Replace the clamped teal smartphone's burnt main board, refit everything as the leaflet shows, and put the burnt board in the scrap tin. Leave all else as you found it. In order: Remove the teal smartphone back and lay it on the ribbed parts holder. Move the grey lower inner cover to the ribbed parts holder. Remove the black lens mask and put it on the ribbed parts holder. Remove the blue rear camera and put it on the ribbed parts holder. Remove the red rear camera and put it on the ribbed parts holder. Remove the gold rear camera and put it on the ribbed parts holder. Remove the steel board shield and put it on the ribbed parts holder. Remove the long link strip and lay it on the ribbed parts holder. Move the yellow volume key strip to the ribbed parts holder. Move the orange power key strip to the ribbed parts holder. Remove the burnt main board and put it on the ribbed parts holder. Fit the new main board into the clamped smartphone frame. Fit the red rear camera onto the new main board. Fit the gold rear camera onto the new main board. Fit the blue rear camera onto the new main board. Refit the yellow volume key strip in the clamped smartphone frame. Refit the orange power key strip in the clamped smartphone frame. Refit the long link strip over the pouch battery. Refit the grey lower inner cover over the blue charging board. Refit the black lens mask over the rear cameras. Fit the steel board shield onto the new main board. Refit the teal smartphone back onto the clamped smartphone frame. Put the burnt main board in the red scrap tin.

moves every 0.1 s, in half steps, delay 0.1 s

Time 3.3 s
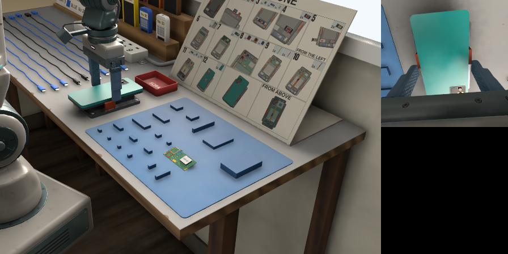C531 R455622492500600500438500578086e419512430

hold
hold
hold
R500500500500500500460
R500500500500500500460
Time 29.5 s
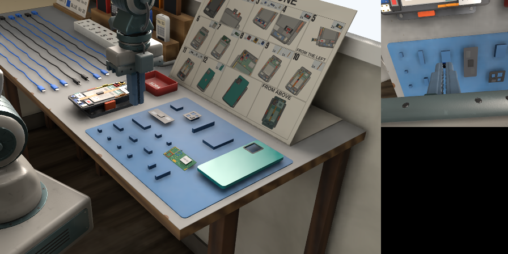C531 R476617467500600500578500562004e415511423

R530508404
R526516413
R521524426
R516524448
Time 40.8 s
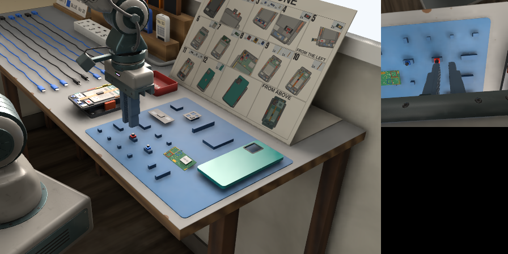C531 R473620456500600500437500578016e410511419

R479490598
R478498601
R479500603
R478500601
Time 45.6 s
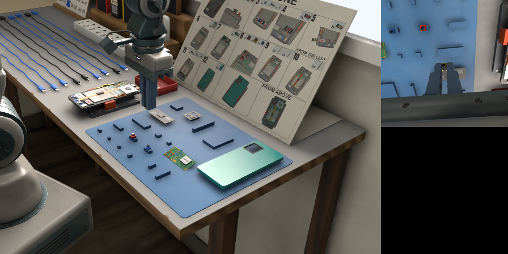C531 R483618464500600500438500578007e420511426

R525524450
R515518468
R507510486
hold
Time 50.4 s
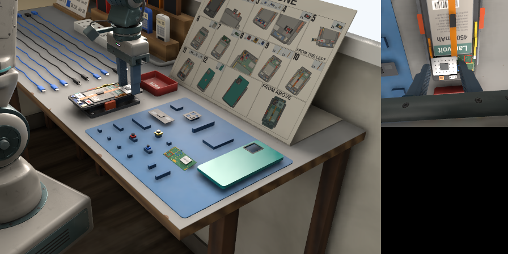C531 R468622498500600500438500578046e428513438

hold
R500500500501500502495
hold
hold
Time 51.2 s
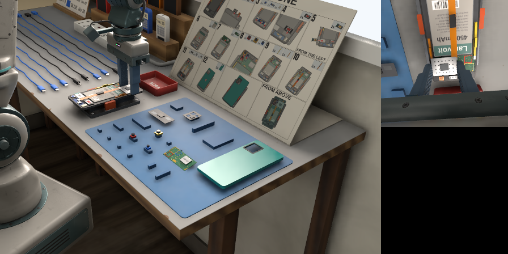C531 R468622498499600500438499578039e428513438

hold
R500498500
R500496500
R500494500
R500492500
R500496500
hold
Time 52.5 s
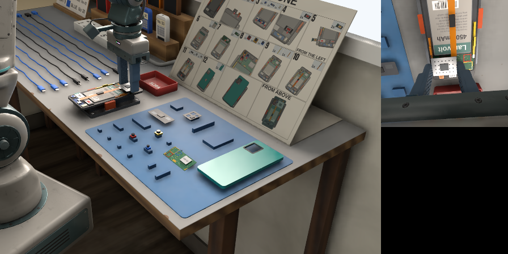C531 R468621498499600500438499578039e427513437

R534478487
R567480477
R584488471
R585498473
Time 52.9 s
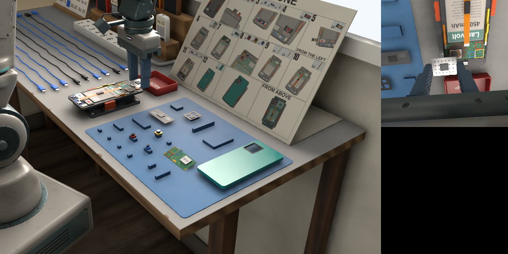C531 R476617495499600501438499578039e428513436

R585516472
R583530474
R565534479
R543528486
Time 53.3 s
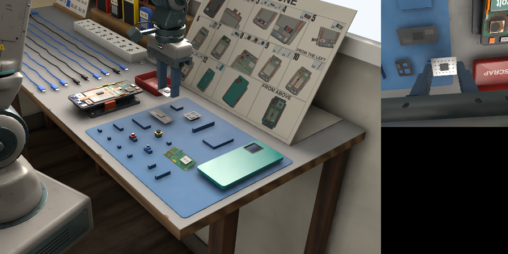C531 R493621489499600500438499578039e436515439

R521516491
R508506497
hold
hold
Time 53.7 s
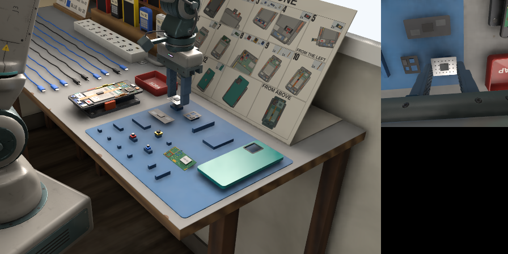C531 R497624488499600500438499578039e441517441

hold
R498510501499500498500
R498520501
R500522500e513504501
R500516500
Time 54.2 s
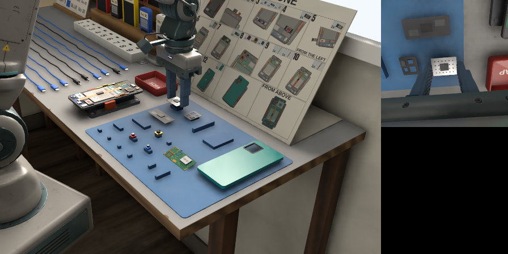C531 R497626488500600500438500578039e441517442

hold
hold
hold
R500500500500500500510
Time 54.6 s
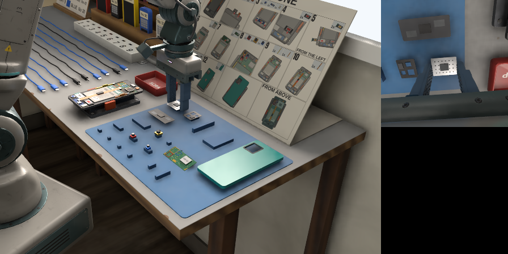C531 R497628488500600500438500578039e443518442

R500500500500500500507
hold
hold
R500498500
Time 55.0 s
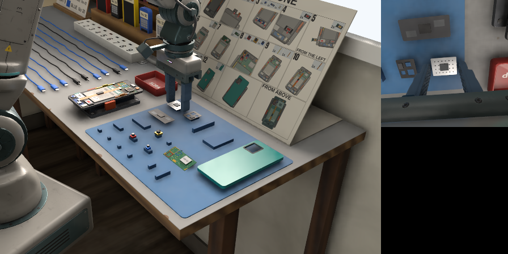C531 R497628488500600500438500578046e443518442

R500488500
R497478499
R481470501
R461466502500500500469
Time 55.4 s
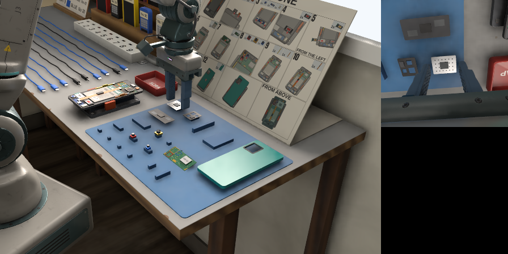C531 R497625488500600500438500578046e442517441

R433462504
R414464504
R401478503
R400492504
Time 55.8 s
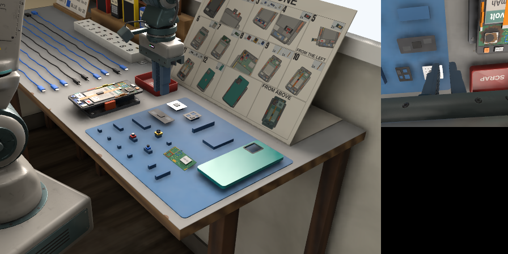C531 R485618489500600500438500578015e431514436

R398500505
R400502504
R408504503
R423506503
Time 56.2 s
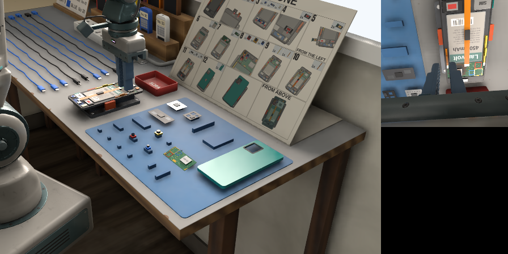C531 R464617490501600500438501578015e420512430

R445506503
R465504502
R486504500
R496502501
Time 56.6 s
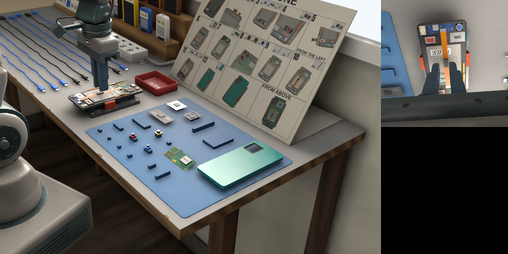C531 R452618490501600500438501578015e415511426

R500500500
hold
hold
R501508502
R501516502
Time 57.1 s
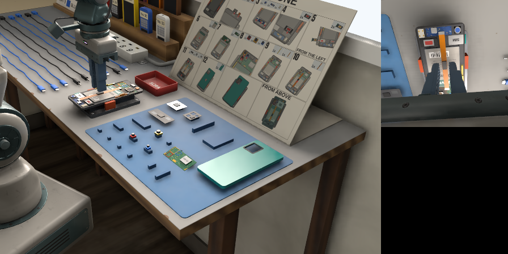C531 R451619490500600500438500578015e415511426

R500516500
R500512500
hold
hold
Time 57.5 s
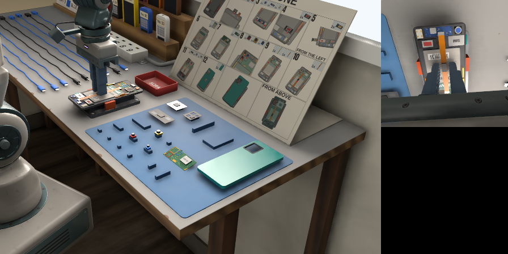C531 R451621490500600500438500578015e416511428

hold
R500500500500500500494
hold
hold
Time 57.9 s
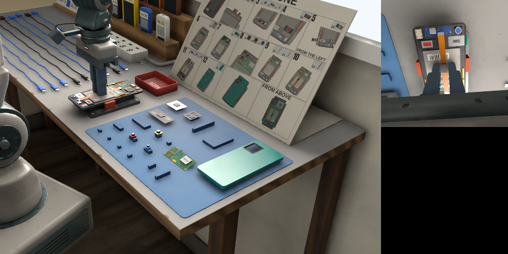C531 R451622490500600500438500578008e416511428

R500500500
R500500500501500502495
hold
hold
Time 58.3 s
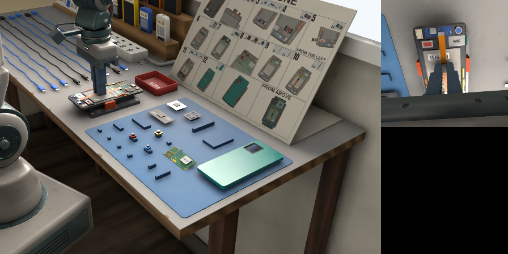C531 R451622490500600500438500578007e417511428

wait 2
R500498500
R500496500
R500494500
R500496500
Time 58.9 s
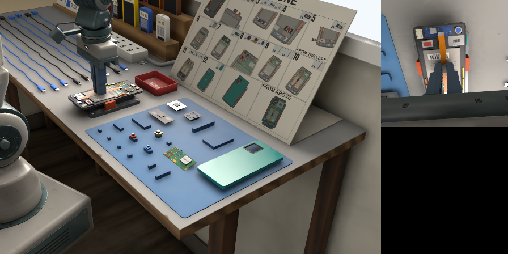C531 R451621490500600500438500578007e416511428

hold
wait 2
R500490500
R503480498
R521480491
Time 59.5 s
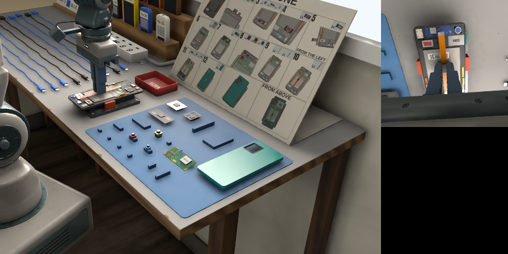C531 R451620490499600500438500578007e416511427

R543486481
R571490470
R592492461499500498500
R606496456
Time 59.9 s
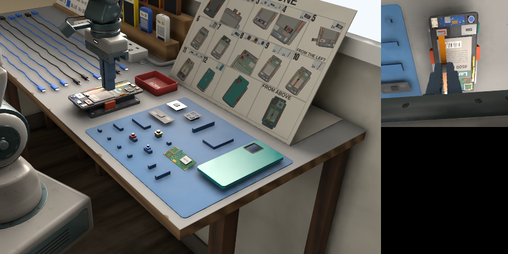C531 R459617487499600500438499578007e416511426

R611500453
R611500453
R609500451
R611502453
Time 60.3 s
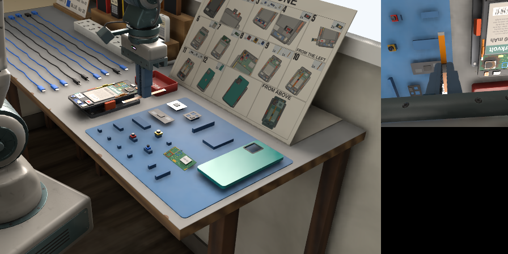C531 R481616477499600500438500578007e424512430

R609504454
R598516459
R582526465
R558526476
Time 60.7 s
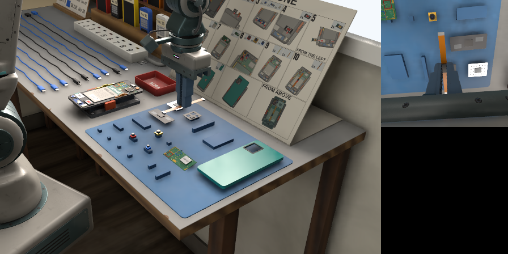C531 R503618468499600500438500578007e436514434

R538518485
R516510492
R505504497
hold
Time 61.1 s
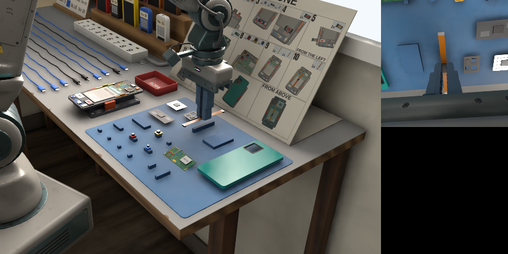C531 R512622464500600500438500578007e443517436

hold
hold
R498512501
R498522501
R498524501
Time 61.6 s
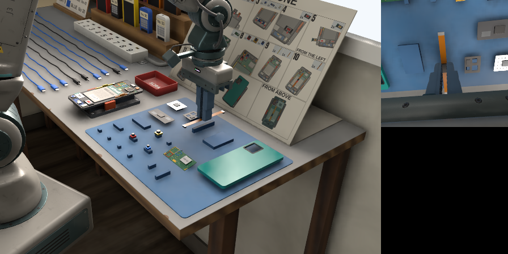C531 R512623464500600500438500578007e443517436

R500514500
R500506500
hold
hold
R500500500500500500510
